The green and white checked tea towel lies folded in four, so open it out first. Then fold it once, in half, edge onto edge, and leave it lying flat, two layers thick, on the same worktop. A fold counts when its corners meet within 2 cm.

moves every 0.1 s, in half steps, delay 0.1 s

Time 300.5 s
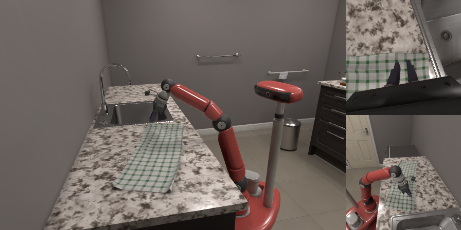C519 R467610544455589511490483598024e563607524

R547500384489494490504
R547502384489494490500
R548502386488494489504
R545502385488494489500
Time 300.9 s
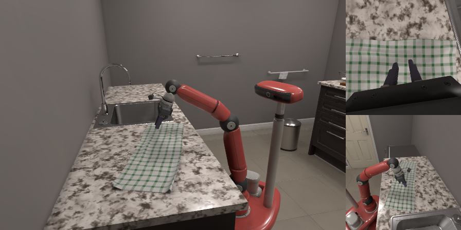C519 R477610519461592502485491598032e572604518

R542506387491494489505
R540510384491496489500
R538514385491498489504
R535514385490498492500
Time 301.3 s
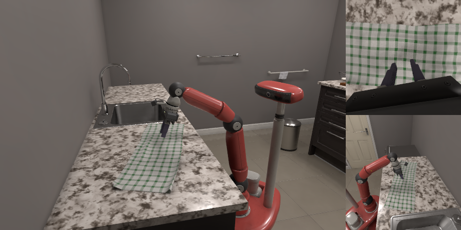C519 R487612492469595494481500598041e576604514

R535516387490498492503
R530520395495498492500
R521526408498500489500
R510534427507500488500e459508488
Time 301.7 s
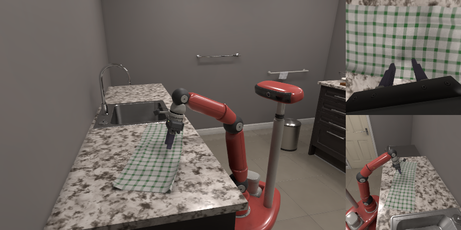C519 R493616470475596490481505598044e574604511

R502538444512500490500
R496526472510502494500
R501508490503500498500
hold
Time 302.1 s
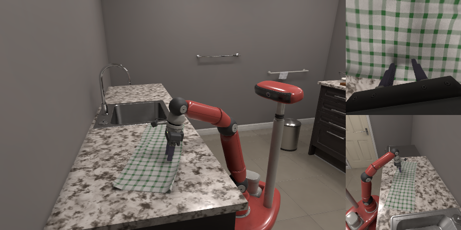C519 R493622462480598497481499598044e567606509

hold
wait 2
R499500503
R498500504
hold
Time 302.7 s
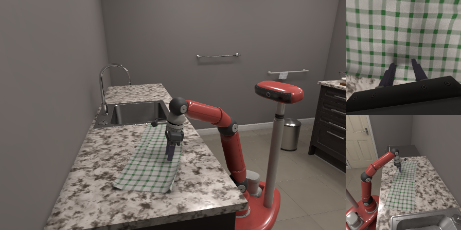C519 R493622462480598497481499598044e567606509

hold
hold
hold
R501504502
R501508502
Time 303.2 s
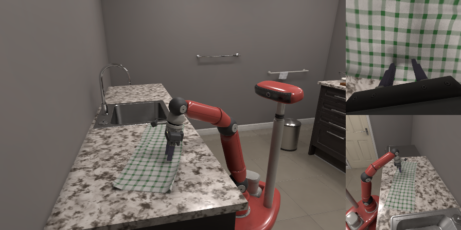C519 R493622462480598497481500598044e567606509

R501510502
R501510502
R501510502
R501512502
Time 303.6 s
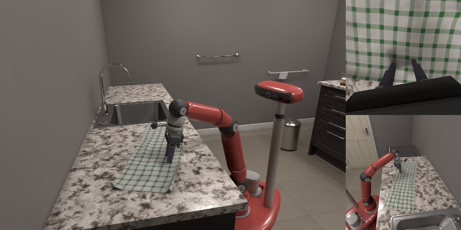C519 R493624462480598497481500598044e568605510

R501498502
hold
hold
hold
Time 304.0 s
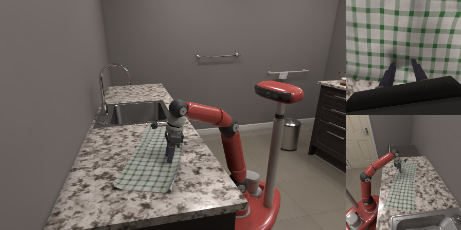C519 R493624462480598496481500598044e569605510

R499500503
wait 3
R503502501
R510502489
R519502478
R522502472
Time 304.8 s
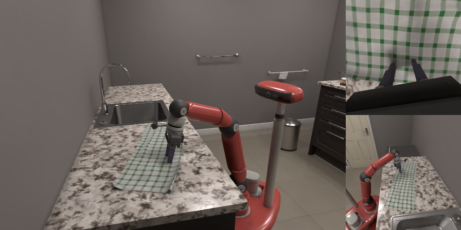C519 R494624461480598496481500598044e569605509

R524502470498500501500
R522502472
R524502470
R522502472
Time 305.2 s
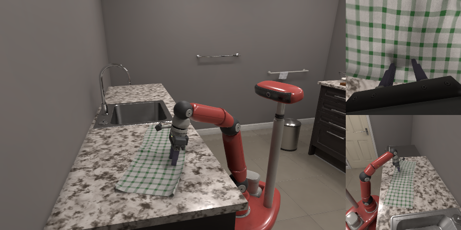C519 R499624455479598496481500598044e570605508

R523502469
R523502469
R520502473498500501500
R512502485
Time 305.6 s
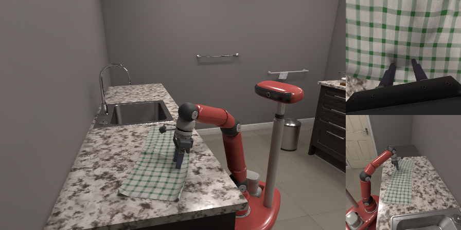C519 R503624449479598496481500598044e571605507

R506498494496500500500
R503480501484498498500
R508458505474496500496
R515432512474498507500
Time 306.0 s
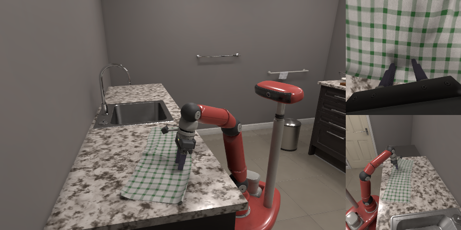C519 R504623447479597491481504598044e572605507

R522426512482498512500
R514452507
hold
hold
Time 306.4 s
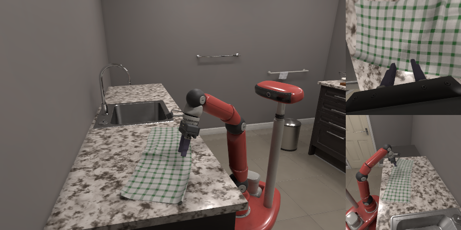C519 R508610449474594478479517596040e577604510

R501500502
hold
hold
hold
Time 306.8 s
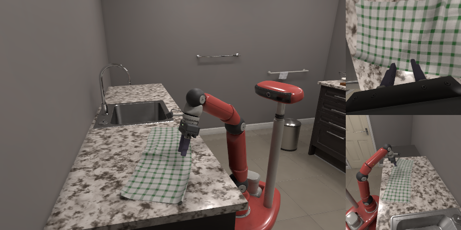C519 R507610449474594478479516596040e577604509

hold
R497498499498498501500
R491498494497494502500
R481498486497488502500
R474498474496482505500
R466500462495476508500e468506483
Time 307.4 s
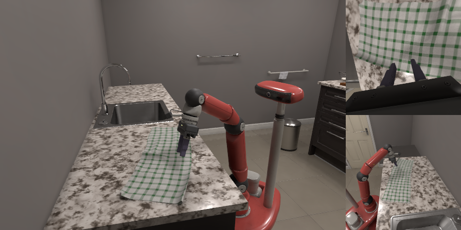C519 R506610447474594476474518595040e575604509

R463502450495472510500e465510475
R463506438496468512500e461512466
R465508430497468514500e462514460
R469510422498466516500e465516453
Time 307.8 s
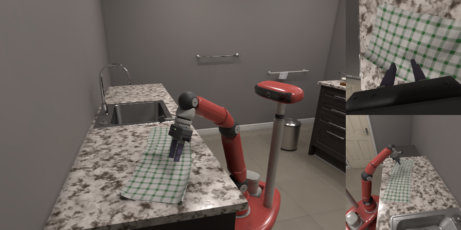C519 R498611437474591468455518587040e567606504

R476512418501466516500e472518449
R484514415502468518500e477518446
R492514417503470519500e486518449
R498512427502474518500e491518453
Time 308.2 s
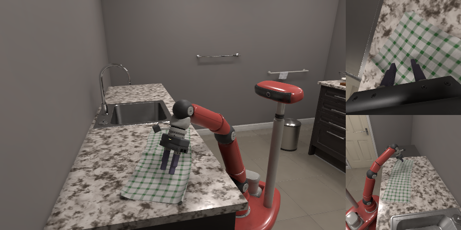C519 R493614419472588462434511574040e561610493

R503508438503478515500e496516460
R504506455502484511500e498512468
R503502472501490509500
R502500489500494504500
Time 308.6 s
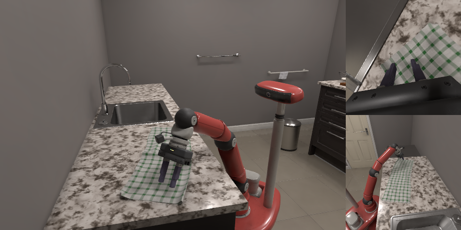C519 R493616405469586459422501562040e560613485

R502498499
hold
hold
R499516503500500500490
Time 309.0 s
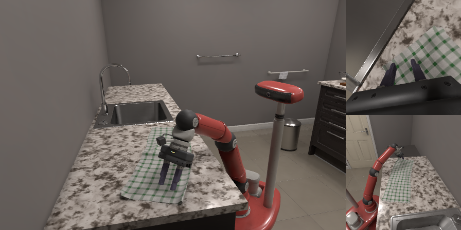C519 R494617403469585459420500560040e560614484

R500532504
R502526503
hold
hold
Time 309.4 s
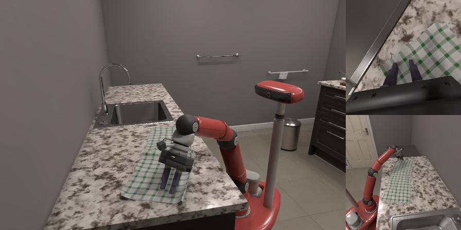C519 R494621404468585459420499560030e562612487

R499500503
hold
hold
hold
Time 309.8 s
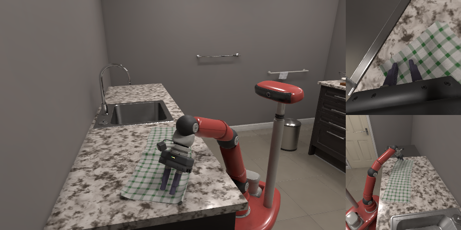C519 R494622404469585459420500560030e562612487

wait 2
R499502503
R499508503
R499510503
R501510502
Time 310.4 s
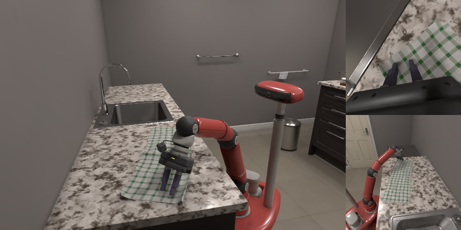C519 R494623404469585459420500560030e563611488

R501510502
R501512502
R499498503
R498498501
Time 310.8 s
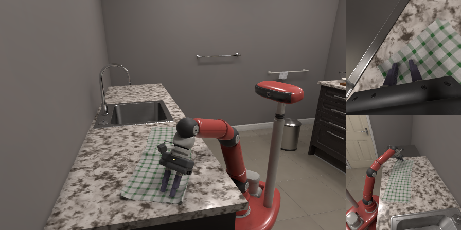C519 R494623404468585458420500560030e564611488

hold
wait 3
R501500502
R504502502
R521502499502492496500
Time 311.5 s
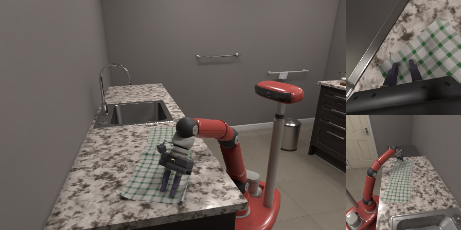C519 R494624403468585459420500560030e563611488

R540502496507484493500
R550504496509480492500
R552502500510480494500
R553502504510482494500
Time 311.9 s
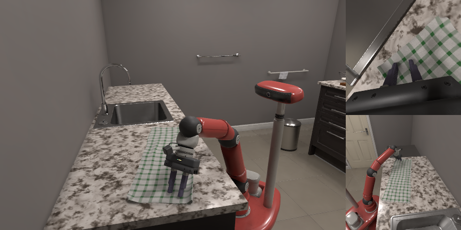C519 R502624403476588460414500551030e564611488

R554502506510484494500
R551502510510484494500
R551502512513484494500
R551502517513484494500
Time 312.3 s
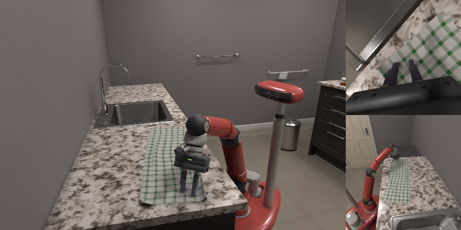C519 R514624404485592465408500539030e567610488

R547502517511486495500
R530502514507492496500
R510498508503496501500
R500480504495502510500
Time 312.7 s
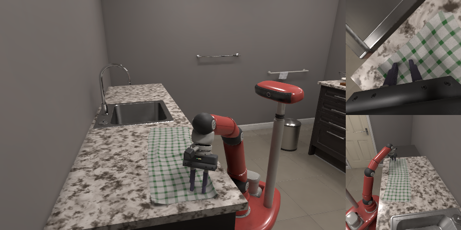C519 R520624407489594469406500533030e569609490

R499458506488508522504
R498432511484512520500
R493424514483514511500
R492450510488512503500
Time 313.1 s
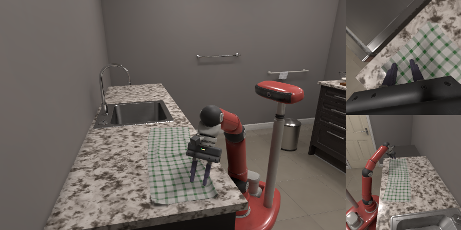C519 R520614408476590462408492539034e572607493

R496482505
hold
hold
R482496490489516505500
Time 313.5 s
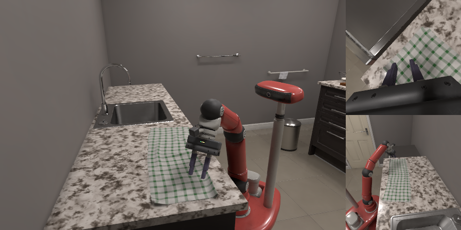C519 R519610408474588460410493543034e572607493

R464494478478534507500
R457494473473544510500
R457492473473544510500
R458492472473542510500
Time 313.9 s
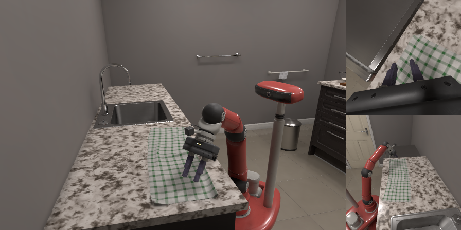C519 R511609403457579456426497567034e574607494

R456494472473542510500
R456496472473544513500
R457496473473544513500
R457498473473544510500
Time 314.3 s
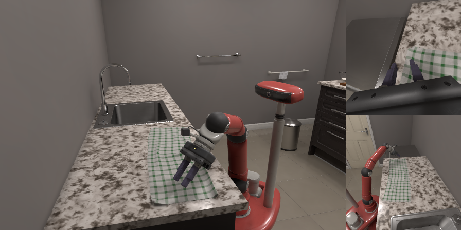C519 R502608396438566458450507586034e575608490

R457500473473544510500
R457502473473544510500
R457502473472544511500
R457504473473544510500
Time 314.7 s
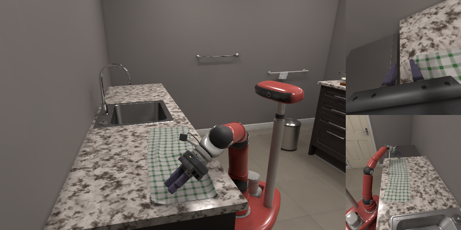C519 R493609390422554469478523595034e574611480

R457504473474542512500
R457506473474544512500
R459504474473540510500
R473504484483526506500
